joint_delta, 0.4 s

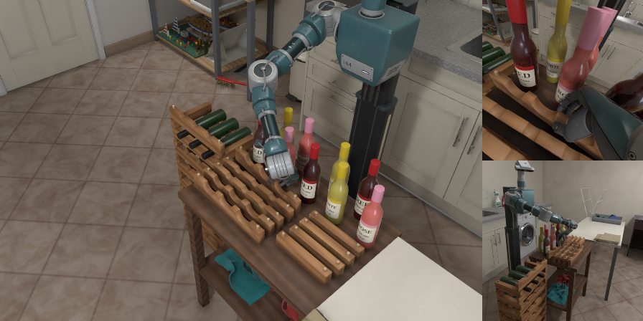R joints 73 -1 -104 58 98 -104 -116, 469 14 70, 13 -37 -92, -99 -10 -10, 16, tips 18 31 125, 23 64 125, 4 61 123, -13 57 118, -28 71 109. Torso joints 731. Base. Camera 1256 784 1146, -48 -57 -67, -76 65 -1

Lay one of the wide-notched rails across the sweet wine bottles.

R533517527544518464528486t499522492i499490497m500492496r500498500l501500500 B500500500
